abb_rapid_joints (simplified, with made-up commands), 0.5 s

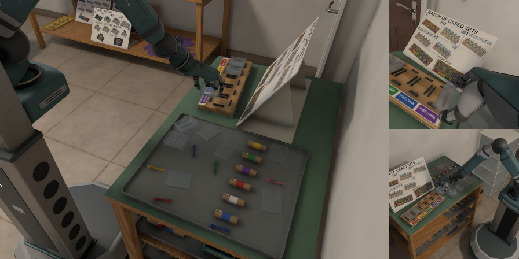R joints 62 33 115 -13 30, 356 -502 105, 35 -2 -94, 8 -100 5, 42, tips 15 7 124, 15 85 126, 6 43 68. Torso joints 627. Base. Camera -452 -772 694, 68 28 -68, 38 -93 0
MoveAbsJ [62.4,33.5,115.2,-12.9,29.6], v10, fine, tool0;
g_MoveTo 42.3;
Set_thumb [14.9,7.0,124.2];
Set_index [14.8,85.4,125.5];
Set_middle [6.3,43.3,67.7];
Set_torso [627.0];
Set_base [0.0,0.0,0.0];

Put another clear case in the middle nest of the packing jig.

MoveAbsJ [52.8,46.4,95.4,-9.0,44.4], v300, fine, tool0;
g_MoveTo 27.9;
Set_thumb [15.0,11.6,124.2];
Set_index [15.0,81.2,125.6];
Set_middle [6.3,43.3,67.6];
